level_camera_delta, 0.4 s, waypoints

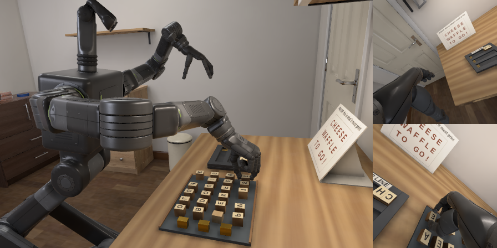R 158 371 695, 0 100 0, 95 0 -31, 9, tips 15 29 124, 15 63 125, 7 44 73, -10 40 64, -21 39 58. L 42 123 1175, 0 100 0, -99 0 14, 96, tips 15 12 123, 21 -106 124, 4 -106 125, -13 -107 122, -28 -104 102. Base. Camera 406, -1 28 96, 100 5 0

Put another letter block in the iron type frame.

R502466510500500500491t502521494i503480493m500500496r500500496l500500497 L500500500500500500500 B500500500
